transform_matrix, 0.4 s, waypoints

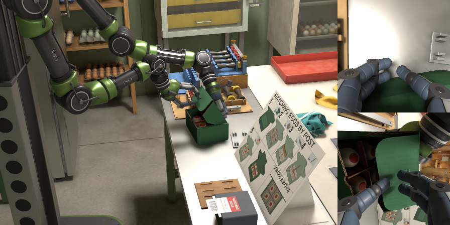R 578 99 164, 84 22 -50, 48 13 87, 11, tips 0 -14 145, 12 14 147, -12 14 146. L 701 162 58, 37 -6 -93, 4 -100 8, 7, tips 0 13 146, 12 -12 146, -12 -12 147. Base. Camera 540 -1610 1051, -4 87 -48, 100 2 -4
right matrix: -0.258 0.483 0.837 0.578 0.966 0.131 0.222 0.099 -0.002 0.866 -0.501 0.164; gripper: 0.011; thumb: 0.000 -0.014 0.145; index: 0.012 0.014 0.147; middle: -0.012 0.014 0.146
left matrix: 0.927 0.040 0.373 0.701 0.069 -0.996 -0.064 0.162 0.369 0.085 -0.926 0.058; gripper: 0.007; thumb: 0.000 0.013 0.146; index: 0.012 -0.012 0.146; middle: -0.012 -0.012 0.147
base: 0.000 0.000 0.000

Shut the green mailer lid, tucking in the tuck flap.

right matrix: -0.259 0.487 0.834 0.582 0.966 0.131 0.223 0.096 -0.001 0.863 -0.505 0.167; gripper: 0.022; thumb: 0.000 -0.022 0.145; index: 0.012 0.018 0.146; middle: -0.012 0.018 0.146
left matrix: 0.926 0.027 0.375 0.700 0.056 -0.996 -0.067 0.161 0.372 0.083 -0.924 0.058; gripper: 0.008; middle: -0.012 -0.011 0.147
base: 0.000 0.000 0.001
